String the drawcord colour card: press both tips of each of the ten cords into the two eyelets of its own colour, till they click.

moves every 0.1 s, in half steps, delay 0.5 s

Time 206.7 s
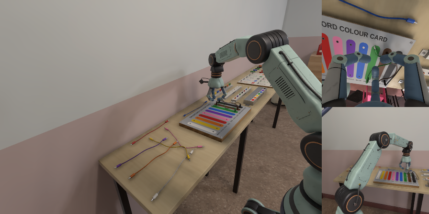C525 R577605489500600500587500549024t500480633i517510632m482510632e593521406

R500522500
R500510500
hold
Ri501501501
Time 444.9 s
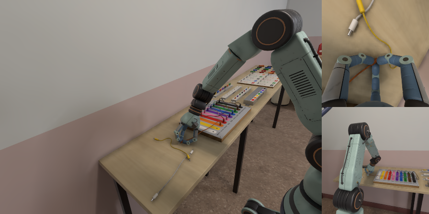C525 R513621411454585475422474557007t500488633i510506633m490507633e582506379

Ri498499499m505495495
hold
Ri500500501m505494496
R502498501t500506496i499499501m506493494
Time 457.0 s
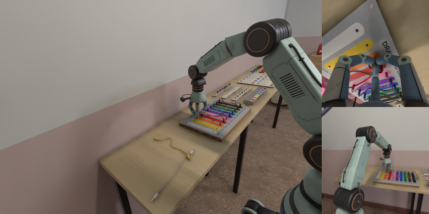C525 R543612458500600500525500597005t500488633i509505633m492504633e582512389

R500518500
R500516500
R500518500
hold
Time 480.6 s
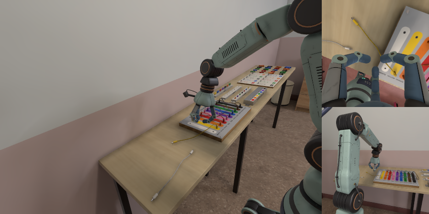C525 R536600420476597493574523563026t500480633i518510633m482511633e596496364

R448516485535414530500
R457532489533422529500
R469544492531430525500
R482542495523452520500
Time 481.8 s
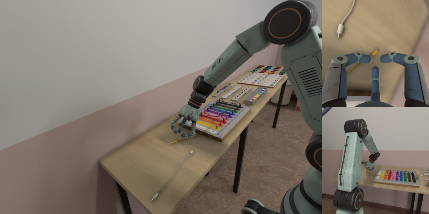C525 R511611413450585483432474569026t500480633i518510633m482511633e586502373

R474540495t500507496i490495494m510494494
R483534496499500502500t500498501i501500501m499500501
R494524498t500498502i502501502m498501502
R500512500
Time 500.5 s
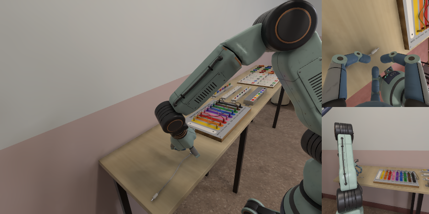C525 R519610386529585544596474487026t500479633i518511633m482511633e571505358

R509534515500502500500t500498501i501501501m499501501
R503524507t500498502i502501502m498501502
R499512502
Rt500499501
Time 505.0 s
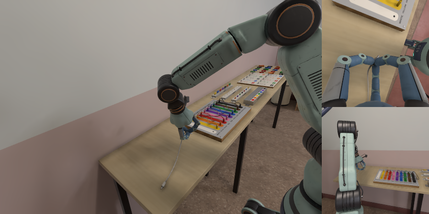C525 R521599399529592525548508413004t500488632i506503631m490507632e577502363

R495498530507594507500
R495498530507594504500
R499500531507596500500
R502502530507598497500
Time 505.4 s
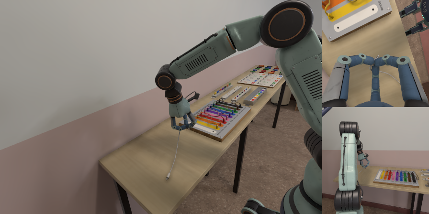C525 R520596405528595511478517404003t500488632i505503630m490507633e577503366

R507504529504594493500
R511502527504594491500
R515504524504594486500
R522504522504596483500
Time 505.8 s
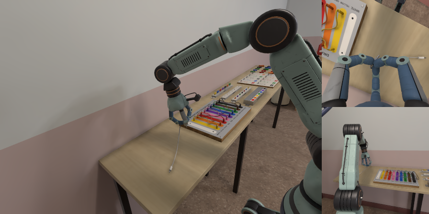C525 R519596411526597496420519444002t500488632i504502628m490507633e574507371

R525504517503594481500
R527504510504592476500
R529504507502592472500
R531506508501592469500
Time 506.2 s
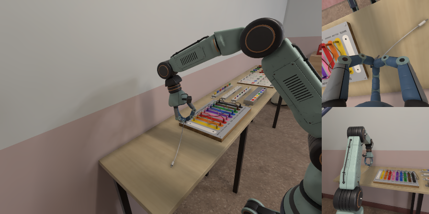C525 R520596417523596481404525511002t500488632i504502628m490507632e572510377

R532506507499590466500
R531506504498588463500
R532506502498588460500
R535506502499586458500
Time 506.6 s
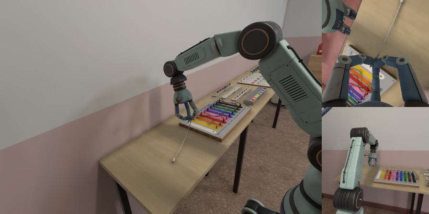C525 R526597419520593468440537571002t500488632i504502628m491507632e573512382

R538508501496584455500i496498498
R539512502495582453500
R545518501495574453500
R551522503494560458500
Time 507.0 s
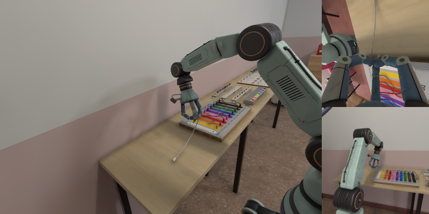C525 R533598420517587454508545589002t500488632i503502628m491507632e575514386

R552528501498536474500
R550534500
R539530499t500506496i497499499m507494494
R526522500500498500500t500506497i498499500m506494495
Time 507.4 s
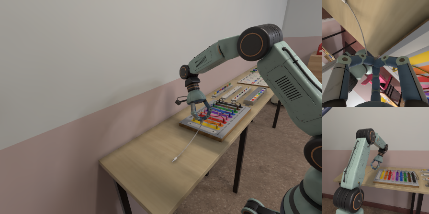C525 R542601420511580441577531556002t500488632i503502628m491507632e578515391

R512512501t500505497i499499501
hold
R500500500
hold
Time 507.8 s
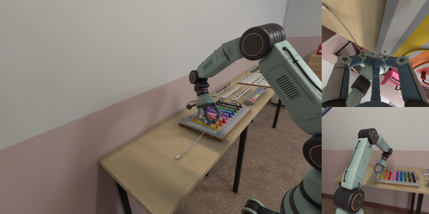C525 R552607420510578438588522542002t500488632i503502628m491507632e581515393

Ri498499499
hold
hold
hold
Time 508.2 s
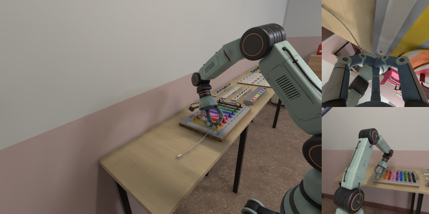C525 R554609420511577438588522543002t500488633i504502629m491507633e581515393

hold
hold
hold
hold
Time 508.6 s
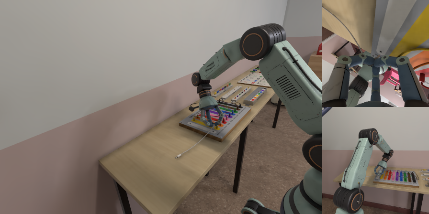C525 R554609420511577438588522543002t500488633i504502629m491507633e581515393

hold
hold
hold
hold
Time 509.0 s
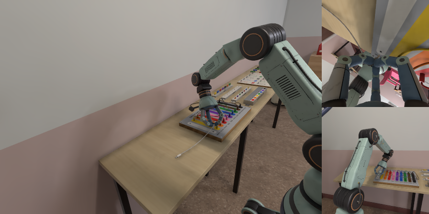C525 R554609420511577438588522543002t500488633i504502629m491507633e581515393

hold
hold
hold
hold
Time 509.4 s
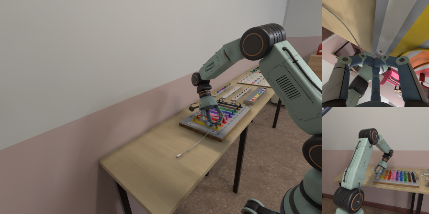C525 R554609420511577438588522543002t500488633i504502629m491507633e581515393

hold
hold
hold
hold
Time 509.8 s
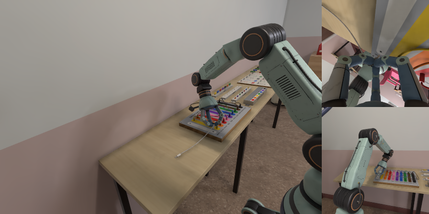C525 R554609420511577438588522543002t500488633i504502629m491507633e581515393

hold
Ri497499499m506495496
hold
R503508499
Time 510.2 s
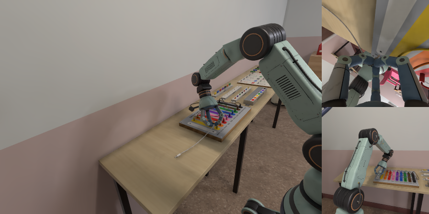C525 R554609420511577438588522543002t500488633i504502629m491507633e581515393

R507516500501500498500
R507516500
R503512499501500498500t500506496m507495494
R500508500
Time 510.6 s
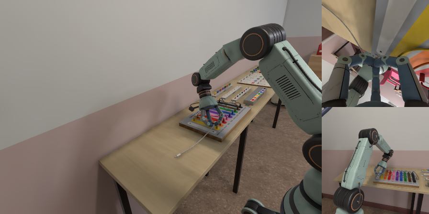C525 R554609420511577438588522543002t500488633i504502629m491507633e581515393

hold
hold
hold
hold
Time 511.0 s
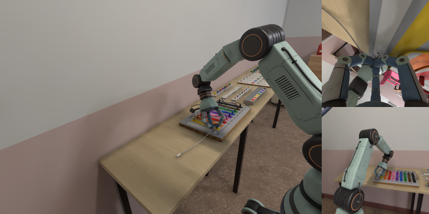C525 R555612420511578438588521543002t500488633i504502629m491507633e581515394

hold
hold
hold
hold
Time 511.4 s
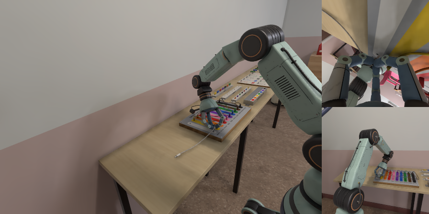C525 R555612420512578438588521543002t500488633i504502629m491507633e581516394

R500498500
R498496499502500501500
R497496493505500503500
R498498489508500506500
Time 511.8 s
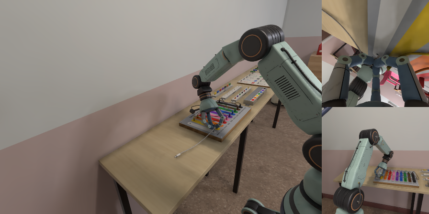C525 R555612420512578438588521543002t500488633i504502629m491507633e581516394

R497502493507500504500
R499504497
R499504502
R500504500
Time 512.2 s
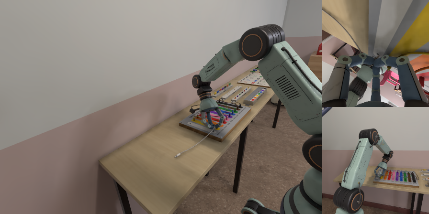C525 R555612420511579439588521543002t500488633i504502629m491507633e581514393

hold
hold
hold
hold
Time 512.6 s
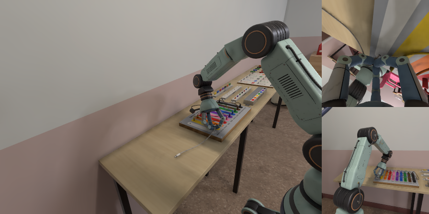C525 R555612419509581442587522544002t500488633i504502629m491507633e582513391

hold
hold
hold
hold
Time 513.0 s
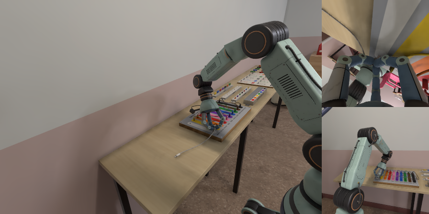C525 R555613419509581442587522544002t500488633i504502629m491507633e582513391

hold
R501500503502500501500
R498500506
R500500507
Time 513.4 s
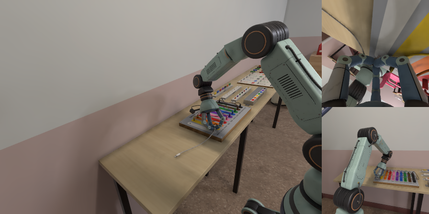C525 R555613419509581442587521544002t500488633i504502629m491507633e582513391

R500500507
R498500506
R497502505
R498502503504500501500
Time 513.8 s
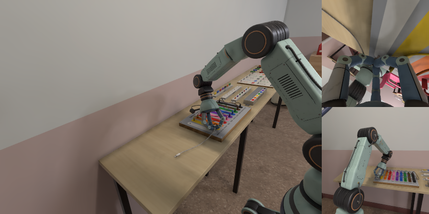C525 R555613419509581442587522544002t500488633i504502629m491507633e582513391

R499502502507498500500
R501502498507498500500
R504504498509500501500
R503502499509500501500
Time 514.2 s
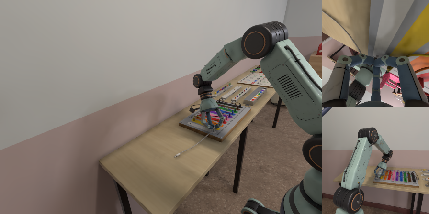C525 R554613421509581442587522544002t500488633i504502629m491508633e582514392

R501502498507500500500
R498502499506500499500
R497502501506498499500
R499502502506498499500
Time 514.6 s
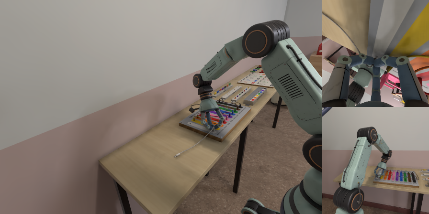C525 R554613421509584446587520546002t500488633i504502629m491508633e582513391

R500502500504500501500t500507496i497498498m507493494
R500502500504500501500i496498498
Rt500508495i495497497m508492493
R500502500
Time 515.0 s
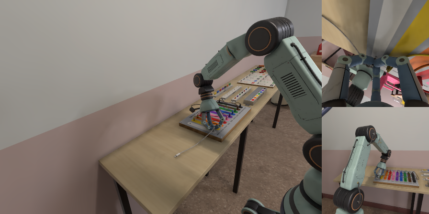C525 R554613421510587451587517547002t500488633i504502629m492508633e583510388

hold
hold
hold
hold
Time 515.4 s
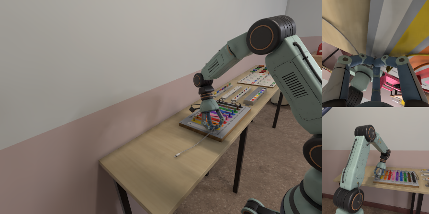C525 R554614421510588454586515548002t500488633i504502629m492508633e583510387

hold
hold
hold
Rt500505496i499499499m505494495
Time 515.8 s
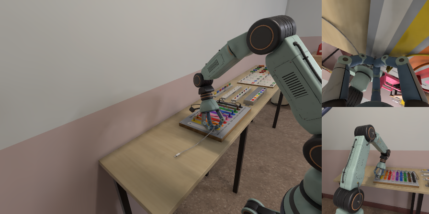C525 R554614421510588454586515548002t500488633i503502629m492508633e583510387

Rt500499498i506504502m498498498
Rt500494499i511507503m493501500
Rt500493500i511507503m492501500
Ri508505502m493502501
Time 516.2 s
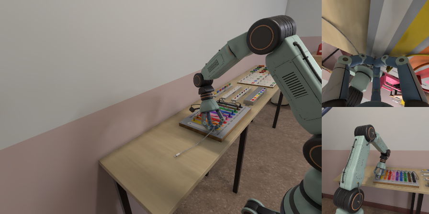C525 R554614421510588454586515548002t500488633i503502629m492508633e583510387

Rt500498500i507504502m497501500
Ri507503503
R500502500502502501500i507503503
R501500498516512501500i507503503
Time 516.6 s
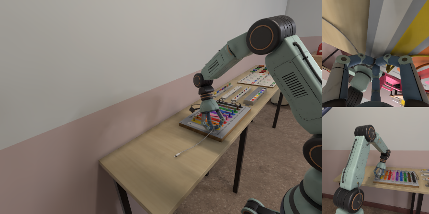C525 R554614421510588454586515548013t500483632i510506631m487508632e583510387

R501496496532522502500i507503503
R501494491539526502500i506503502
R501492491542528501500i499500500
R498492492544528503500i497499499
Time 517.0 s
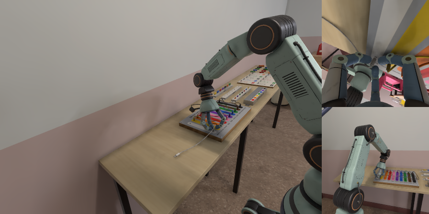C525 R554614421509589455587515548019t500481632i513508631m484509632e584509386

R500492493542526501500i496498499
R499496494528516502500
R499498497
hold
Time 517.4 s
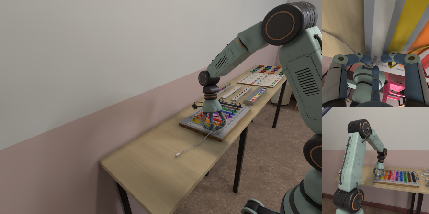C525 R554613420502598479594505533024t500481632i520511634m484509632e590501373

hold
R502500501t500504500i496498500m504498500
R502498504
Rt500504500i496498500m504498500
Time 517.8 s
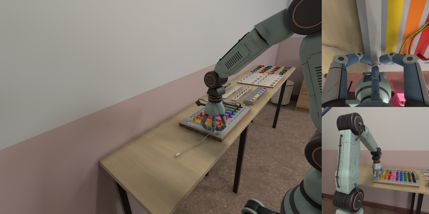C525 R554612420500600500598500522021t500481632i516509633m484509632e595496364

Rt500504500i496497500m504498500
Rt500504500i496497500m504498500
Rt500504500i496497500m504498500
R499504502t500504500i495498500m504498500
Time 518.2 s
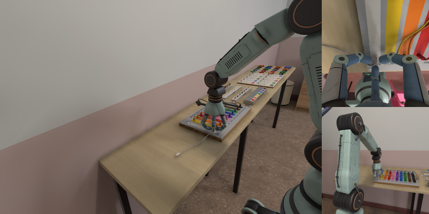C525 R554612420500600500598500522017t500483632i514508633m485508632e595496364

R499506502t500499500i495498500m499500500
R499508502t500503498i495497496m505497497
R500512500t500504497i495497495m506496496
R500512500t500505497i495497495m507496496
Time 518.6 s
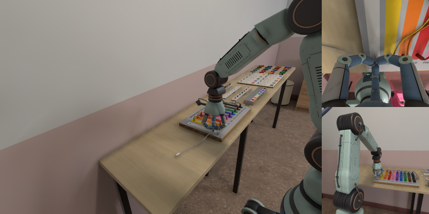C525 R554612420500600500598500522007t500488632i510505633m490506632e595496364

R500512500t500505498i494497496m508496496
R500514500t500506497i493496495m508495495
R500514500i492496495m509495495
R500514500
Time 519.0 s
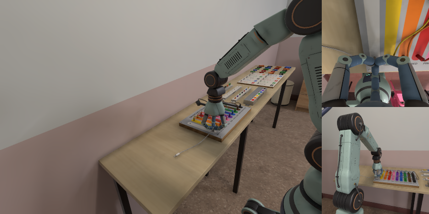C525 R554612420500600500598500522004t500489632i507504632m490505632e595496365

R500516500t500507496i491495493m510494493
hold
Rt500508496i490494493m512493493
Ri489494493m512492492
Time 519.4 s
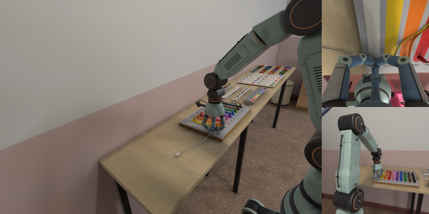C525 R554614420500600500598500522004t500490632i507504632m491506632e594497365

Rt500509495i488493492m513492491
hold
R501506498t500504497i493496495m508495494
R501500498t500496500i503502499m499500498
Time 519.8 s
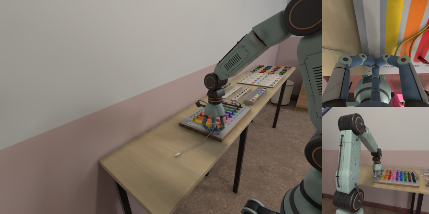C525 R554614421500600500598500522004t500490631i507504631m491506632e594497366

R501498498t500490501i510506501m492504500
R500494500t500490502i511507501m491505501
R500490500i509505502m492504502
R500488500i504502501m497502501
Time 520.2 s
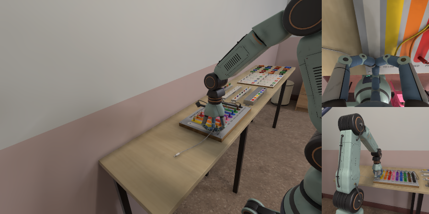C525 R554614421500600500598500522004t500490631i507504631m491506632e594497366

R498478499
R495466497500498500500
R482454491498480503500
R467448481494456508500
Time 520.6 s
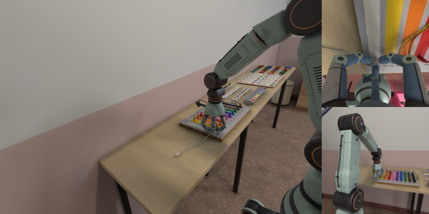C525 R554613420500600500598500522024t500480633i517510632m483510632e595497365

R453462469493434514500
R447482465494418520500
R444494465496412521500
R447498467499412523500
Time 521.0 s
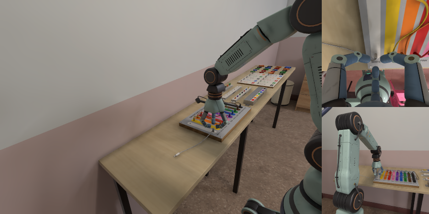C525 R553607420499600500597501524026t500479633i518510633m482511632e596496363

R450502467501412527500
R452502468502412530500
R453500469506414530500
R453500469510416533500
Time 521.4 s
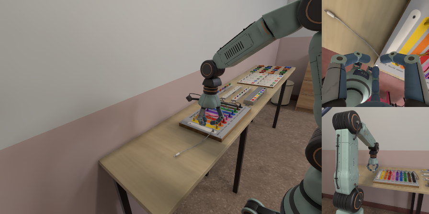C525 R543600413490599493571512569026t500479633i518510633m482511632e598495360

R452502468511416534500
R449502469513416535500
R450508467516418537500
R450518467520422539500
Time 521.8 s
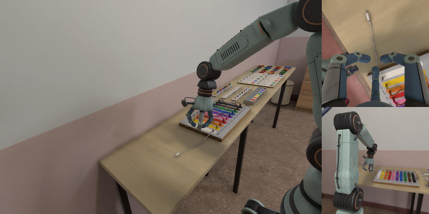C525 R531600406478596484510518598026t500479633i518510633m482511632e597495361

R458532472519430537500
R472542481515444532500
R487540491510464521500
R495530497507482512500
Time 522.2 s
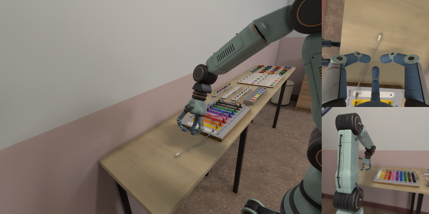C525 R520600398467591476447503585026t500479633i518510633m482511632e594496363

R500516500502492504500
hold
R500500500500500500500
hold
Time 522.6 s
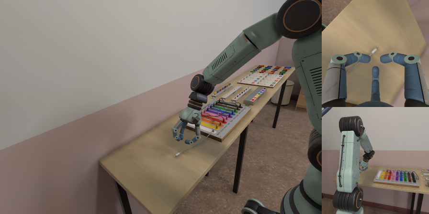C525 R512609393458585469416476549026t500479633i518510633m482511632e588499368

R498502499t500502500i499500500m500499500
R490512493t500506497i494496496m506496496
R480522487t500503500i497498500m503498500
R475534483t500506496i492495495m508495495
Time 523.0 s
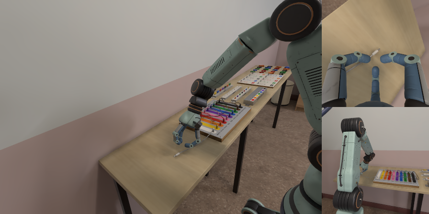C525 R511610393457585469415474546026t500479633i518510633m482511632e587500369

R475540483502502501500t500498501i501501502m499501502
R483534489t500499501m498501502
R493524496
R500512500
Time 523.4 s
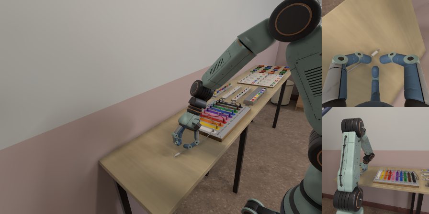C525 R510612392457585469415474546019t500483631i515509631m485509631e586500369

hold
Rt500499501
hold
Rt500505501i496497500m503497501
